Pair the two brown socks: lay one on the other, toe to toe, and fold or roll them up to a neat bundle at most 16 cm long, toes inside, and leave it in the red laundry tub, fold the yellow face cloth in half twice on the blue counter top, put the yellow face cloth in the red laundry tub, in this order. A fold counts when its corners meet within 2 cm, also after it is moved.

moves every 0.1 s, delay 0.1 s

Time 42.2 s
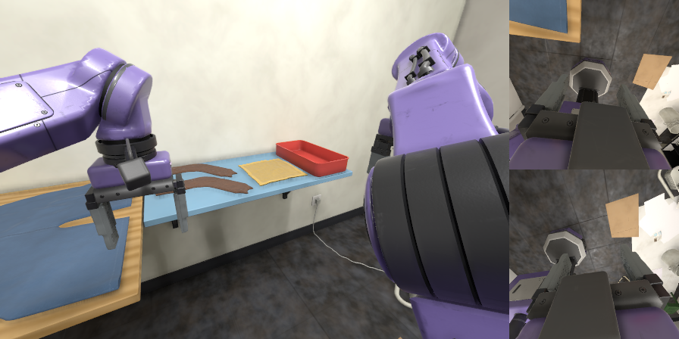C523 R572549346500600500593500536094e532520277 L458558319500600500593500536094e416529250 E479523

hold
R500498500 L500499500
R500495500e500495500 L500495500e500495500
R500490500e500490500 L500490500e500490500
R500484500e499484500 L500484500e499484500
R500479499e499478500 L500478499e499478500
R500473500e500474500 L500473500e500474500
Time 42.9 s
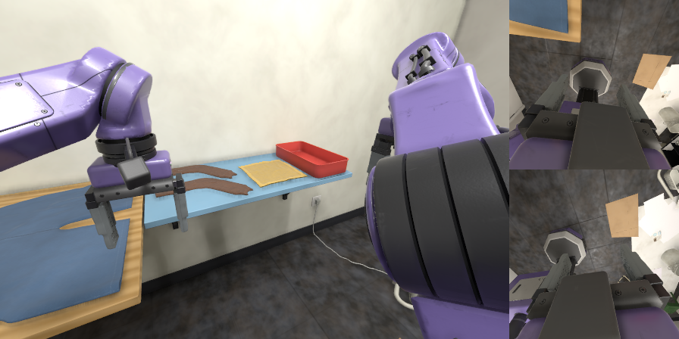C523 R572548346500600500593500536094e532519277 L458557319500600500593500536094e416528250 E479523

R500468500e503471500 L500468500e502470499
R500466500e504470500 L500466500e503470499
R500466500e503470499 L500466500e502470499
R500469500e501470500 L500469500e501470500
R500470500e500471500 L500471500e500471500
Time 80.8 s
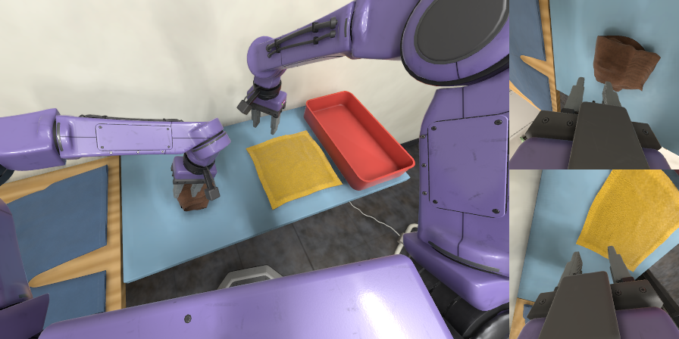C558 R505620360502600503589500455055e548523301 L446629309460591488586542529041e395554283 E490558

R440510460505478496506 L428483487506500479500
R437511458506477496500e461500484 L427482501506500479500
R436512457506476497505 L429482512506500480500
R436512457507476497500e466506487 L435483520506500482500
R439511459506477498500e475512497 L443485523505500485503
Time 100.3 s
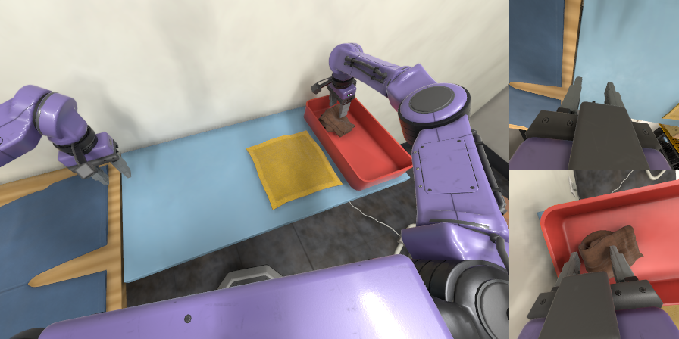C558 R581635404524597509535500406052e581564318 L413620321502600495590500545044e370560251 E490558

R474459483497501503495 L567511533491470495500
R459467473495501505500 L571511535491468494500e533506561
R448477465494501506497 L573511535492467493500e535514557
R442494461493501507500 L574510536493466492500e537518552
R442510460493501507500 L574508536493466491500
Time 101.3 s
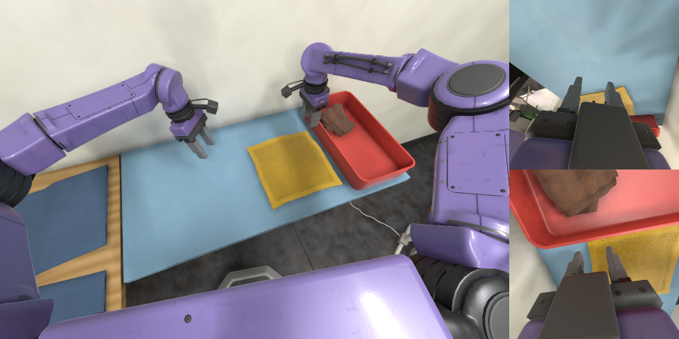C558 R548635383512599498534494406044e583555315 L470627349532594489521504598044e400569290 E490558

L572516535499466488500
L568519533500468489500
L563520531500471489500
L552518526501476491500
L539515520501481493500
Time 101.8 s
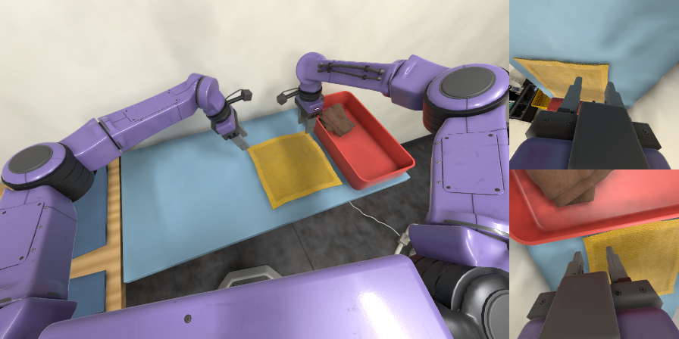C558 R546638381511599497534493406044e582556316 L497634362547588504480506598044e415579297 E490558

L524509513501488496500
hold
L504502503501497499500
hold
hold
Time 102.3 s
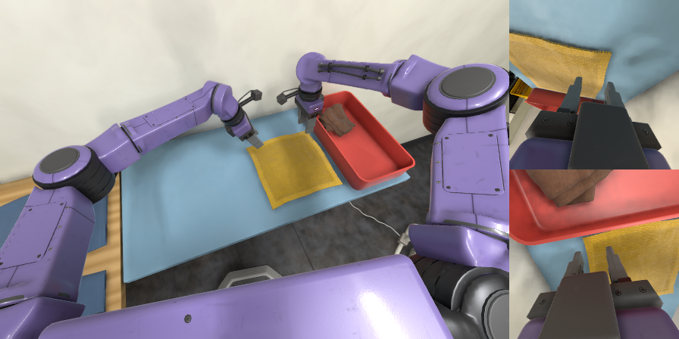C558 R546638382511599497534493406044e582556316 L503637365549587510470506595044e419582298 E490558

hold
R500509500 L499509501499500503500
R501519501 L498519501498500506500
R501527501 L498527501497500508500
R502529502 L498529501498500508500
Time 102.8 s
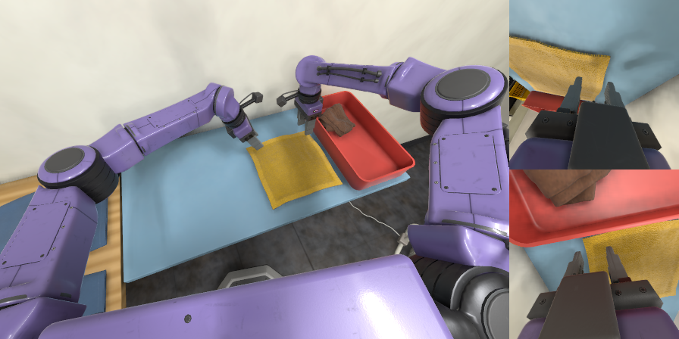C558 R546643382511599497534493406044e581558317 L503641365545589509469506595044e422583299 E490558

R501526501e497515504 L498527500498500506500
R500523500 L499522500
R500515500 L499515500
R500508500500500501491 L500508500500500500491
R500505499 L500504499
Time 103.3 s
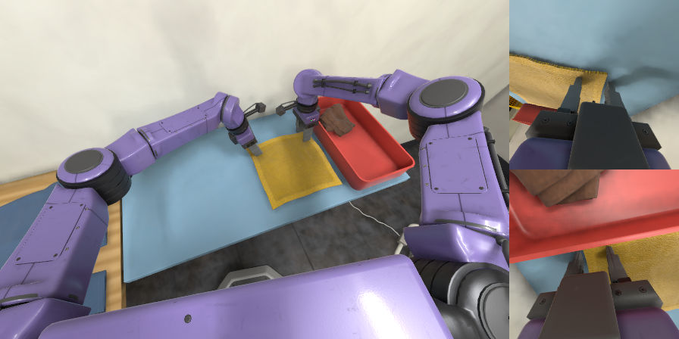C558 R547650383511599497534494406035e580563319 L502649366540591507469506595036e426585300 E490558

R501504498499500500490 L501504498500500500490
R502504496500500500490 L502504496
R502504495500500500493 L502504495500500500492
R503504494 L502504494
R503504495500500500491 L502504495500500500492
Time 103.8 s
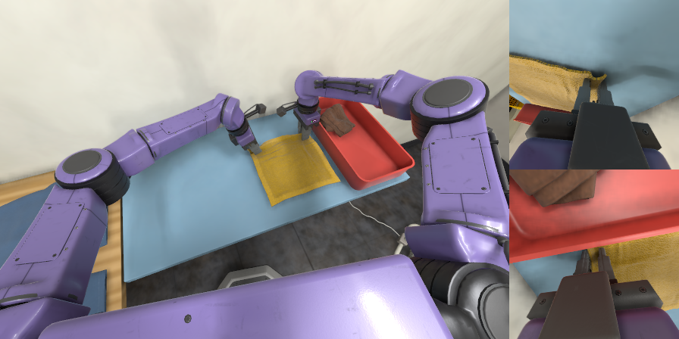C558 R547650381510599497534494406018e582562318 L503649364541591508469506595017e425585299 E490558

R503504495 L502504495
R503505496499500499495 L502504496500500501495
R503505495 L502504495499500501495
R503505495 L502504495
hold
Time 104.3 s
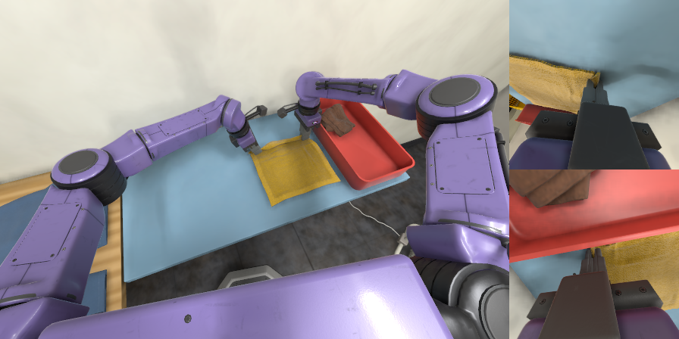C558 R548650379511599497534493406004e583561317 L503649362540591508469506595005e424585299 E490558

R502504497500500500500
R503499496 L502499497500500500490
R503493495 L502493496
R504485493 L503484493
R503478491e512488493 L503477492
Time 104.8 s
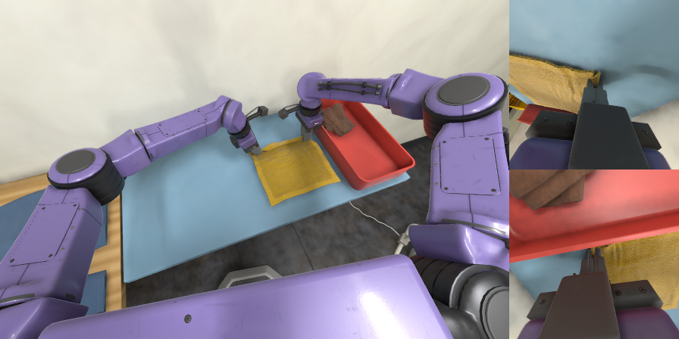C558 R548648377510599497534494406004e585559315 L504647360540591508469506595004e422583298 E490558

R503476491 L503476491
R503480492 L502479492
R502487496 L502487495
R501494498
hold
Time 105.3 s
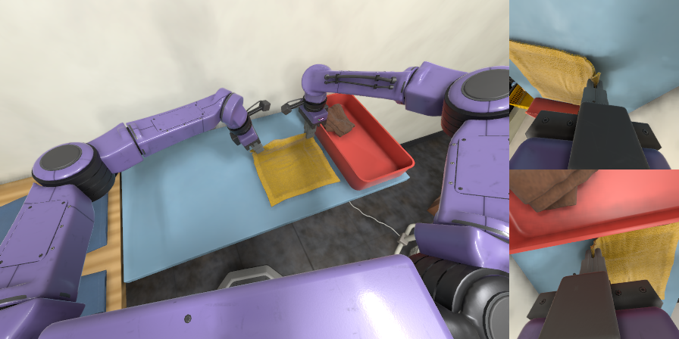C558 R549641375510599497534494406004e589555313 L505640358540591508468506595004e420580298 E490558

hold
hold
R503492494502500501500 L502493494502499501500
R506484488504500501500 L505486487504498501500
R510473478507500503500 L510476478506497502500
R514467469509499503500e545484465 L514470469508496503500
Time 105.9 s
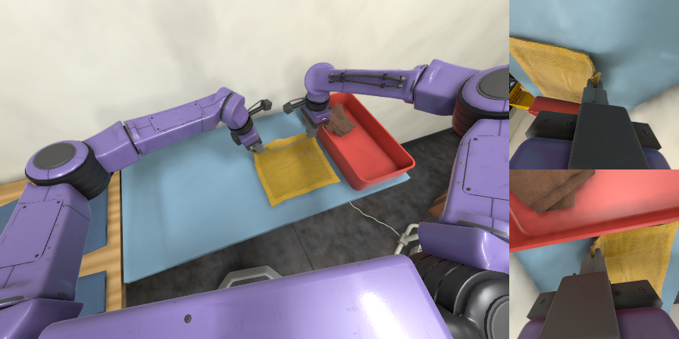C558 R551637371509600501534497406004e594552309 L506637354539591511467503594004e418577298 E490558

R518470461510499504500e554492457 L517472461510496504500
R521479455511499504500 L520480455511495504500e493481498
R522494452511499504500 L521495452511495504500e500488500
R521509452512499504500 L520509453511495504500e507493502
R519522456512499504500 L519520456511495504500e513498504
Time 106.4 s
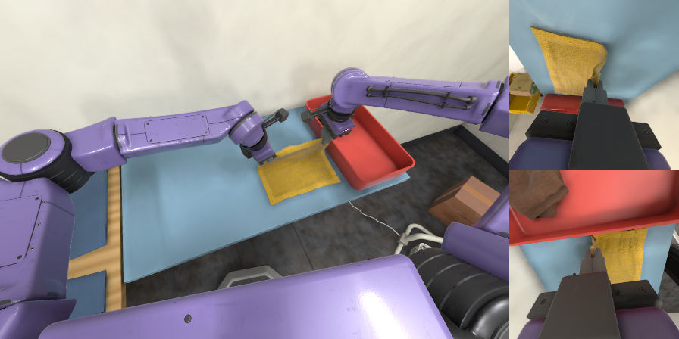C558 R559630355504599516535514407004e616553291 L514630338533590527461487591004e416571298 E490558

R516529462511499504500 L516527462510495504500e516503505
R512531470509499504500 L513529469509496504500
R509529477508499503500 L509528476507496503500
R507526482507499503500 L507525482506497502500
R505522486506499502500 L505521486505497502500
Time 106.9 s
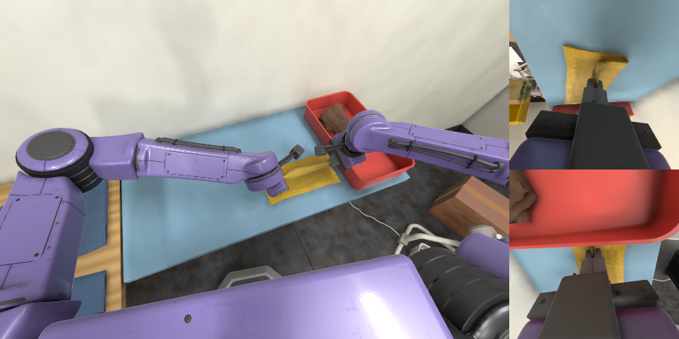C558 R564642342498596529535527410004e627568275 L519641325527588539457475587004e423573299 E490558

R504515491 L503514491
R502508495 L502508495
hold
hold
hold
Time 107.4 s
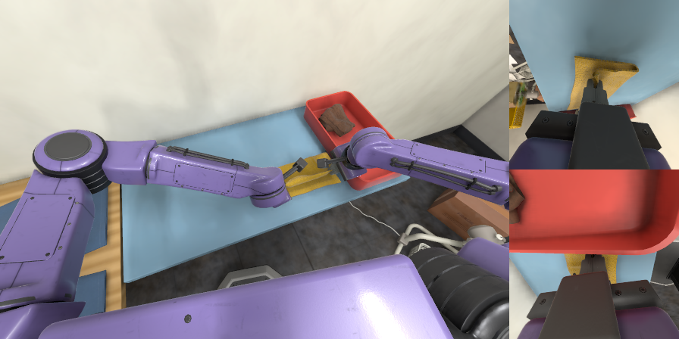C558 R565646340497595531535530411004e629572271 L520645323526587542456472585004e425574300 E490558

hold
R501498499501500500512 L500497499501500500513
R501496499501500500528 L500495499501500500528
R501494498 L500493498
R500492497 L501492497
R501487496 L501488496
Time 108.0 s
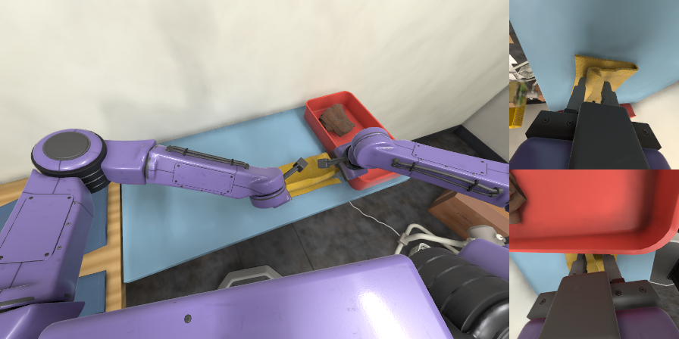C558 R565644339497595532535531412032e629574269 L520643323526587542456472585032e425573300 E490558

R501482495 L502483495
R502479494 L502479495
R502479494 L502478494
R501485496 L501484496
hold
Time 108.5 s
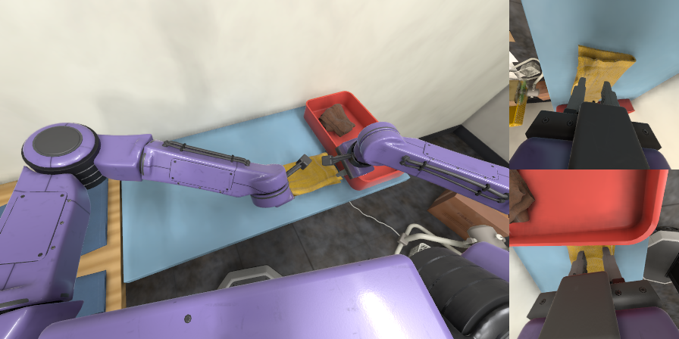C558 R566637337497595532535531412032e630577264 L521636321526587543456471585032e425568300 E490558

hold
R500499500
hold
hold
R494495498499495500500 L492497506498500501500
R488489496497489499506 L483494514495501503505
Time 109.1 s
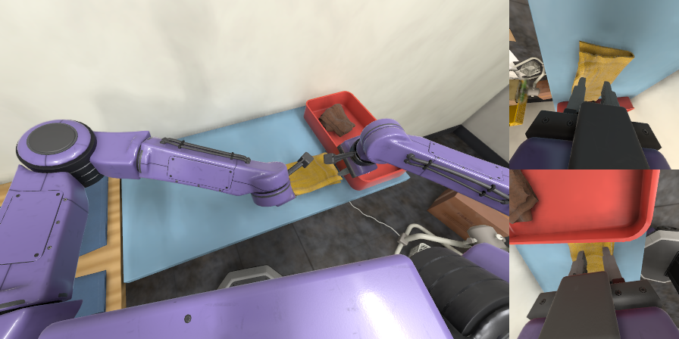C558 R566636337497595532535531412032e630577264 L521635320526587542456471585032e425568300 E490558

R477479493495481498500 L468489526491501505500
R468472490493473497504 L456485535488502507503
R460470487491466496500 L444480544485502509500
R455471486490461495504 L437478550483502510504
R452478485490458494500 L433476553482503511500
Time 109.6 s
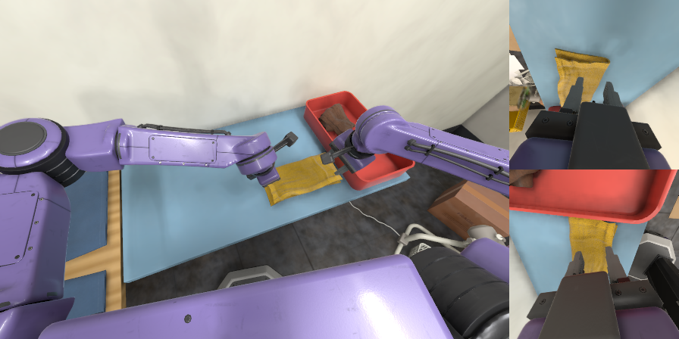C558 R555627334492597523563523426046e627565275 L506630333518594529460480589044e415563297 E490558

R451484484491457493503 L433476553482503511500
R451494483492457492500 L436477550484503511500
R451502484493457491503e455465547 L442478545485503510500
R450513484494457490500e449475550 L454482536488502508500
R450522484495457490500 L466487526491502506500
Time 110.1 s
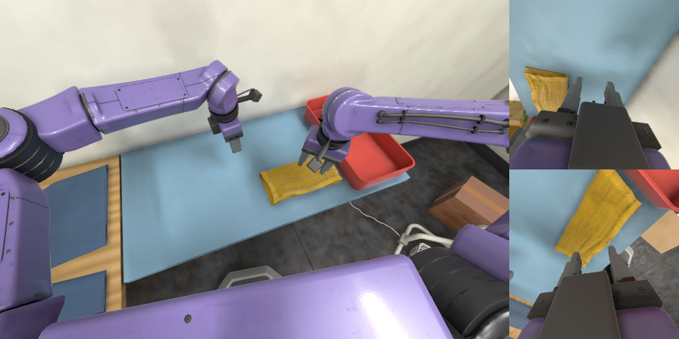C558 R536623328495600507596506472052e611547293 L480621353504600506465496593044e416556296 E490558

R452532484496459490500 L480492516
R456537485497462491500
R463535487498469493500
R472529490499476495500e461511526
R482519493500485497500
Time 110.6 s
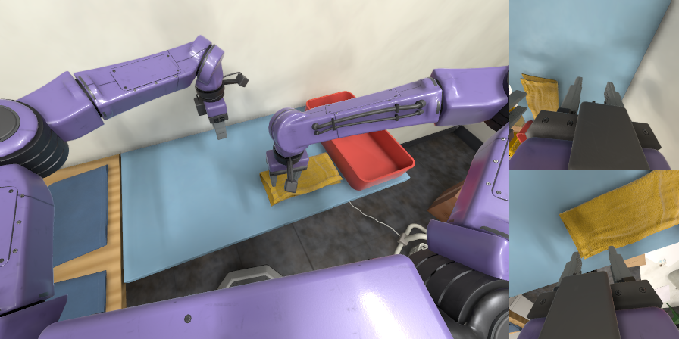C558 R519635322507600502597493524052e589546310 L474618359500600500466500594044e418555296 E490558

hold
hold
hold
R500500500
hold
